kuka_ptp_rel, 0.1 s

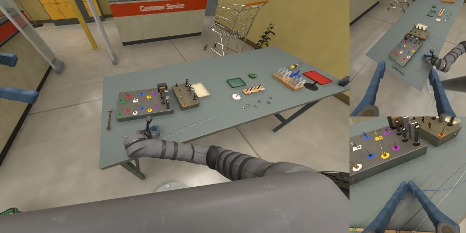R joints 30 -1 -74 102 35 -142 -46, 464 61 19, 71 -22 -67, -26 -97 4, 4. L joints 39 77 16 129 -109 118 -48, 378 329 451, 53 -43 -73, -79 -57 -24, 124. Camera 93 -9 618, 59 -7 -80, -12 -99 0

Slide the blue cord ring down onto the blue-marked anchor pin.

R: PTP_REL {A1 0.06, A2 -0.10, A3 -0.03, A4 -0.19, A5 -0.02, A6 0.09, A7 -0.02}
R: GRIP(7.0)
L: PTP_REL {A1 -0.10, A2 -0.04, A3 0.09, A4 -0.04, A5 -0.05, A6 0.04, A7 -0.07}
